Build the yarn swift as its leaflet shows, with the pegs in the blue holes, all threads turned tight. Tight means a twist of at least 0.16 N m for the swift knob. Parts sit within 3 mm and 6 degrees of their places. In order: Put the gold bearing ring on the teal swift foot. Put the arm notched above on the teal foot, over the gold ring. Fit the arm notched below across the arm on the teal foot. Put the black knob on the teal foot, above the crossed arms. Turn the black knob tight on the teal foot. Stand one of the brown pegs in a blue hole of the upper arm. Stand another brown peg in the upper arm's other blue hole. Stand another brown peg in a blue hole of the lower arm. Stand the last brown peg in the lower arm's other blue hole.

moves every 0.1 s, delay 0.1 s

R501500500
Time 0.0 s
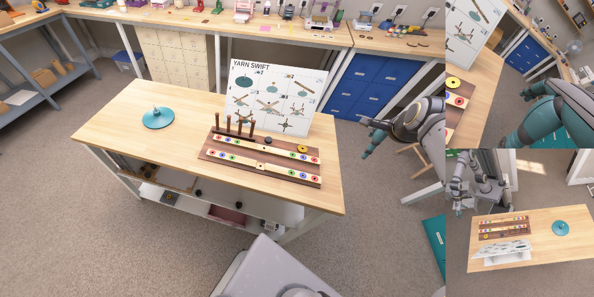C553 R605599324500600500565500576081t513490603i518589604m503590605e551547234 E540553

E490500
E465499
E433498
E406498
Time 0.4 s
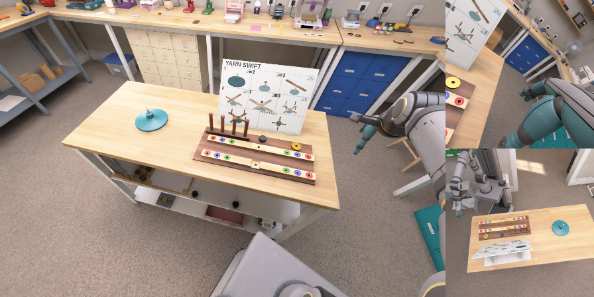C553 R601599328500600500562500579081t513490603i518589604m503590605e551547236 E535553

E397498
E410498
E440499
hold
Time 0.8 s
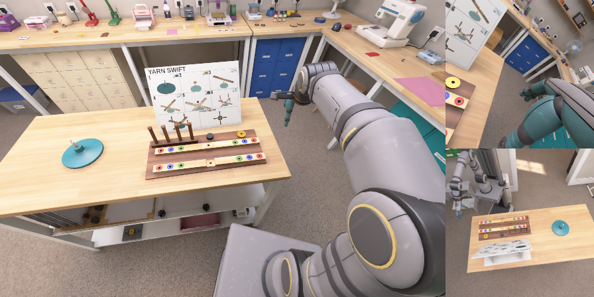C552 R550597364500600500525500597081t513490603i518589604m503590605e542546260 E512552

hold
hold
hold
hold
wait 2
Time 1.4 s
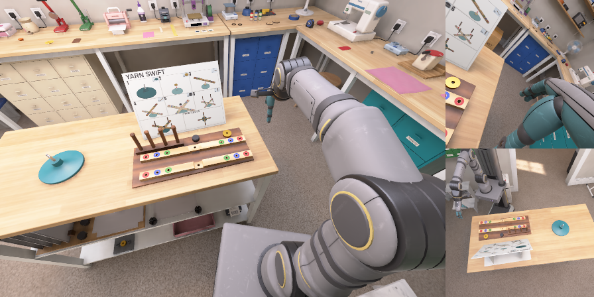C552 R539596368500600500515500599081t513490603i519589604m504590605e542544264 E508552

hold
Ri501500500m501500500
Ri502500500
Rm502500500
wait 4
R494504506500502500500
R486510512500505500500t500502501i500495501m500497500
R475519522500510500500t500508501i500489501m500492500
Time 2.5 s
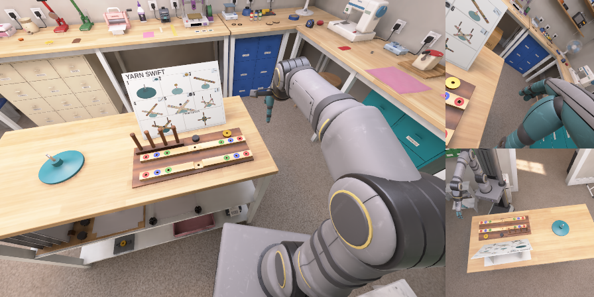C552 R538596369500600500516500599081t513490603i520589604m505590605e542544264 E508552

R466526529500513500500t500512501i500486501m500488500
R459533535500516500500t500512501i500489500m500488500
R457537536500517500500i500496500m500494500
R457542536501517500500t500506499i500497500m500495500
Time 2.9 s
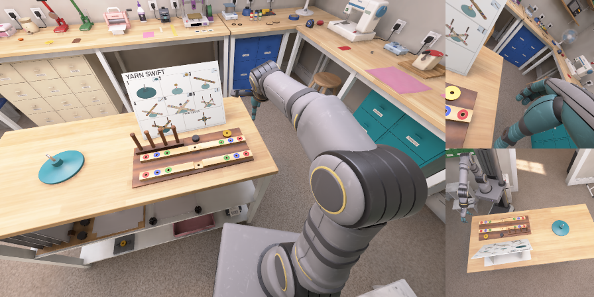C552 R528604378500600499529501596061t513502606i520574605m505577605e540546274 E508552

R458545535501518500500t500503498m500496500
R461549533501518500500t500505500i500493499m500492499
R464552531501518500500t500499500i500499500m500498500
R469557526501518500500t500499500i500501500
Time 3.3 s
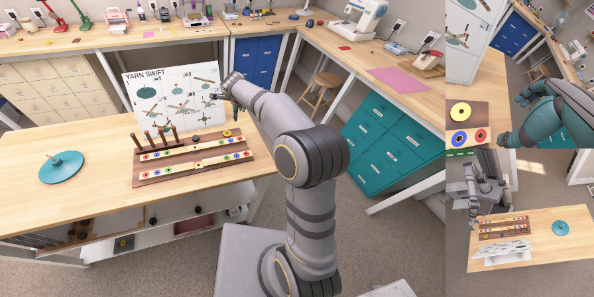C552 R515618389500600499547501588051t513507605i520570605m505571605e533554291 E508552

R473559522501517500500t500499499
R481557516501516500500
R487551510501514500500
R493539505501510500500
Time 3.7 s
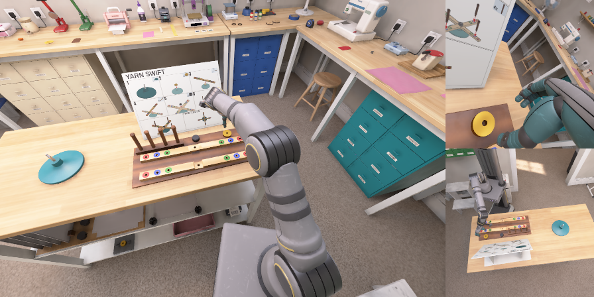C552 R507636396500600499562500578054t513506604i520572605m505572605e524568303 E508552

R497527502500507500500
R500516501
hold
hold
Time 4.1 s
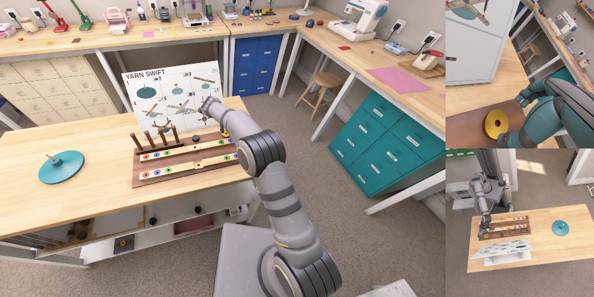C552 R506645397500600499568500573054t513506604i520572605m505572605e520575307 E508552

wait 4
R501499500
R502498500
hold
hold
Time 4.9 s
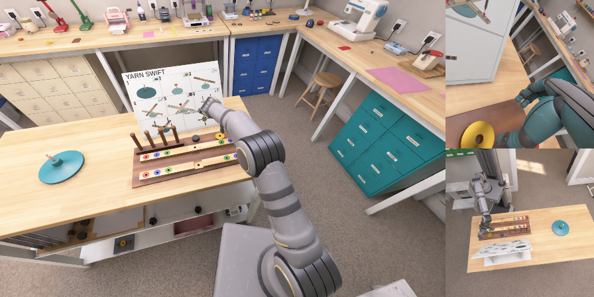C552 R506646397500600499569500573054t513506604i520572605m505572605e520575307 E508552

hold
R495499497501504500500
R488499494501508500500
R481500490500513500500
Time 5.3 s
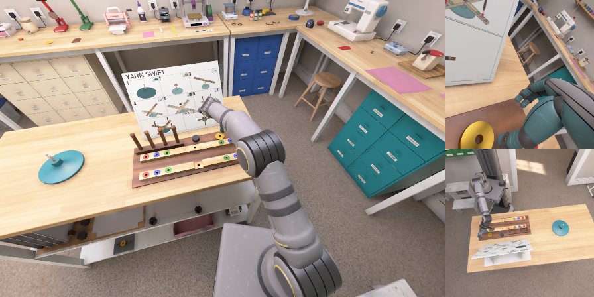C552 R505645396500600500570500572054t513506604i520572605m505572605e520575307 E508552

R478504488500516500500
R479510489500517500500
R483517491500516500500
R490521494500512500500
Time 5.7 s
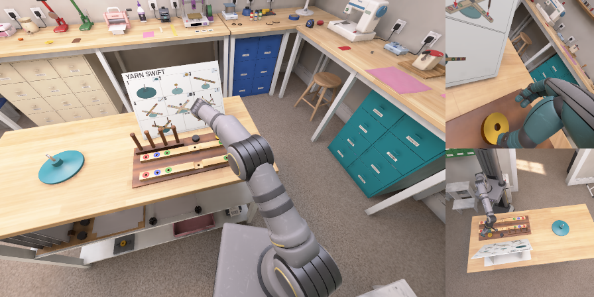C552 R498647393500600500581500559054t513506604i520572605m505572605e515580308 E508552

R495522497t500504500i500498500m500497500
R499518498t500506500i500495500m500495500
R500514499t500506500m500495500
R501508500t500505500i500495500m500495500
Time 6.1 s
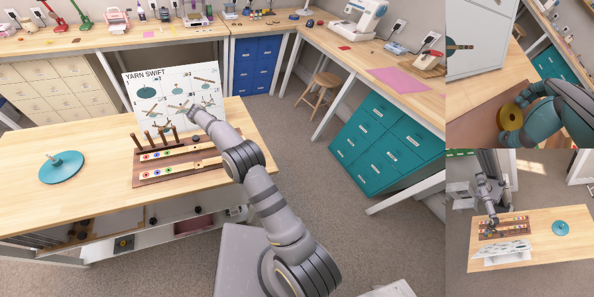C552 R496653392500600500585500552047t513510604i520569605m505569605e512586309 E508552

Rt500505500i500495500m500495500
Ri500495500m500495500
Rt500504500i500495500m500495500
Rt500499500i500495500m500499500
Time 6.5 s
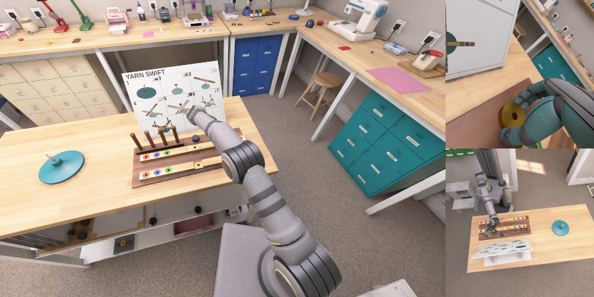C552 R496654392501600500585499552039t513513604i520564605m505565605e512587310 E508552

Ri500495500
Rt500507499i500497499m500497499
Rt501515498i500494499m500494499
Rt501521496i499491498m500491497
Rm500491498
R501500500i499490498m500490497
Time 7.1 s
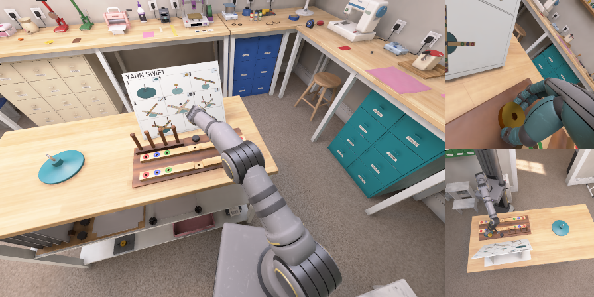C552 R496654392500600500585500552036t513515604i520563605m505564605e512587310 E508552

R501493499t502519496
R502483498
R505469491
R508459481
R512458468
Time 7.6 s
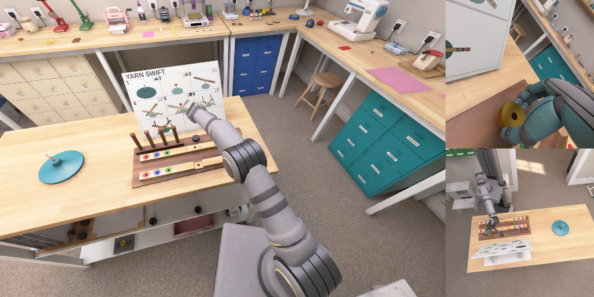C552 R497649391500600500585500552036t513515604i520562605m506563605e512584308 E508552

R516465455
R519476446
R521487443
R519499448
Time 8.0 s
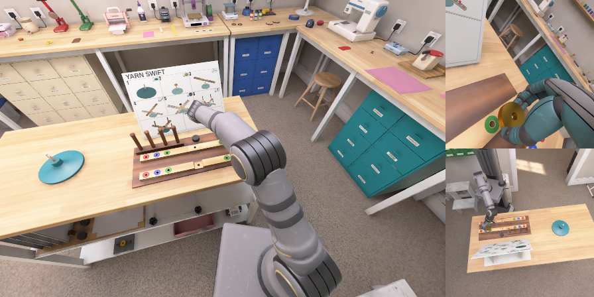C552 R501639378500600500585500552036t513515604i520562605m506563605e516567299 E508552

R516508457
R511513471
R507513484
hold
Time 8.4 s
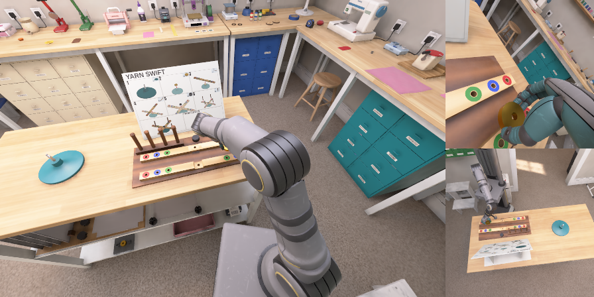C552 R505641365500600500585500552036t513515604i520562605m506563605e520557289 E508552

hold
R501502499
hold
hold
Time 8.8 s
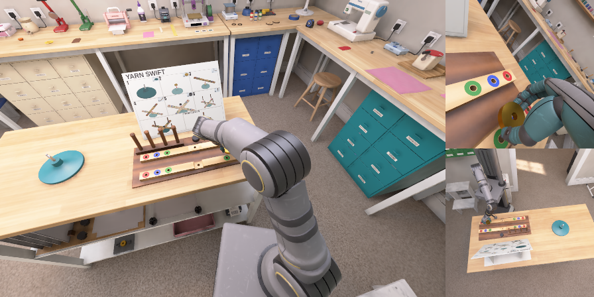C552 R506643364500600500585500552036t513515604i520562605m506563605e520557289 E508552

R501499500
hold
B499504502
B497512506
B495521510
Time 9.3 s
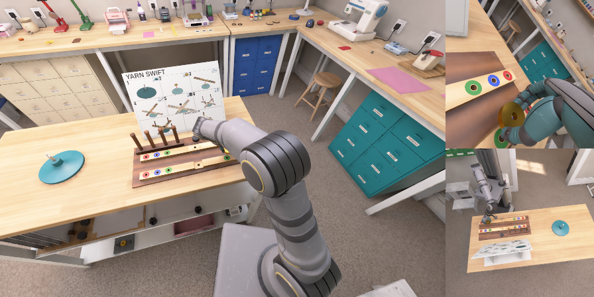C552 R505643364500600500585500553036t513515604i520562605m506563605e519557289 E508552

B493530514
B490537518
B488544521
B487550524
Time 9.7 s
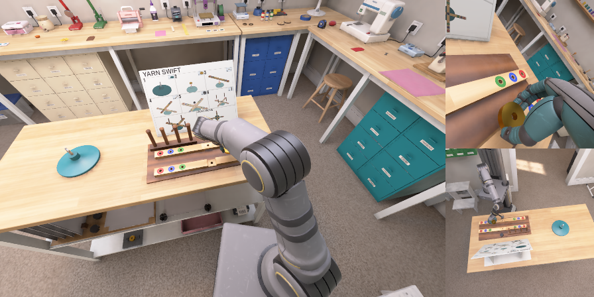C552 R503646361500600500585500552036t513515604i520562605m506563605e516561286 E508552

B485556527
B484561530
B483564531
B482566532
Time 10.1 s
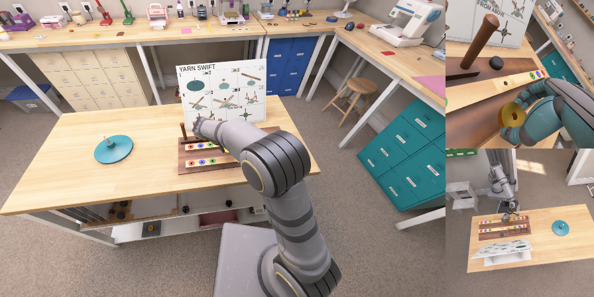C552 R497644363500600500584500554036t513515604i520562605m506563605e512558288 E508552

B481568533
B481568533
B482567533
B483565532
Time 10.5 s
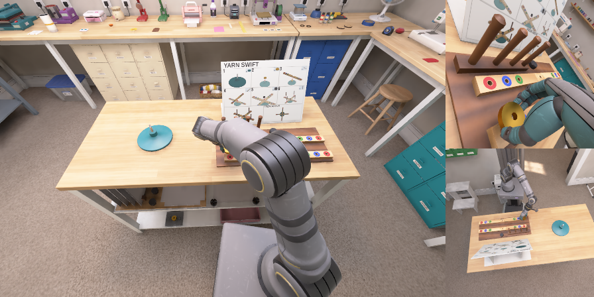C552 R501642364500600500584500554036t513515604i520562605m506563605e516557290 E508552

B484562530
B485557528
B486552525
R502499500500500501500 B488546522
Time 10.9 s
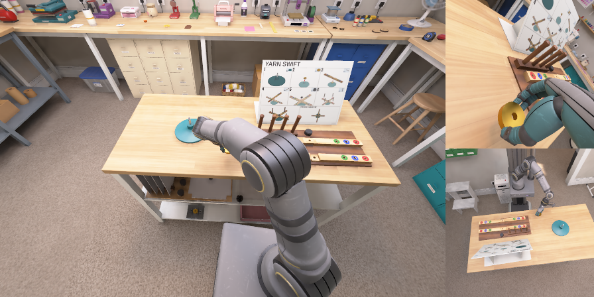C552 R503645363500600500584500554036t513515604i520562605m506563605e518559288 E508552

B490539519
B492532516
B494524511
B496515507
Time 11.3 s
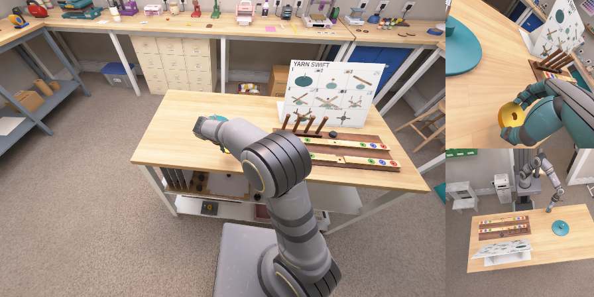C552 R504644361500600500584500554036t513515604i520562605m506563605e519558286 E508552

hold
B508501501
B523500500
B538500501
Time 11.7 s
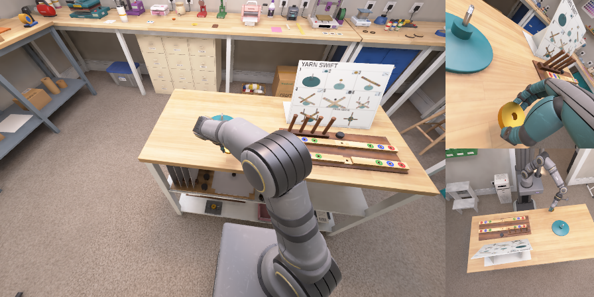C552 R509644364500600500585500553036t513515604i520562605m506563605e523558290 E508552

B548500501
B551500500
B547500500
B537500501
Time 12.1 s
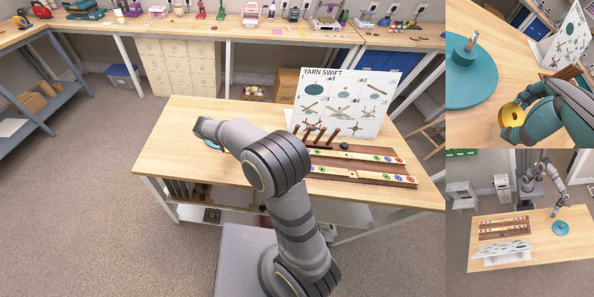C552 R506645367500600500585500553036t513515604i520562605m506563605e520559292 E508552

B521500501
hold
hold
hold
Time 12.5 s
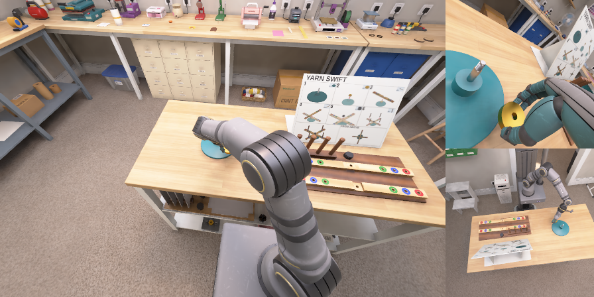C552 R508647367500600500585500553036t513515604i520562605m506563605e523561291 E508552

Rt503520495m499491498
hold
hold
hold
